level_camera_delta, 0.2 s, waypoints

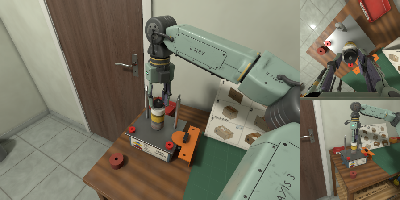R 32 318 441, 0 100 0, 94 0 33, 44. Base. Head 22 35. Camera 545, 0 58 82, 100 0 0

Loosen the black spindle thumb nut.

R500500500500558500500 B500500500 E499500
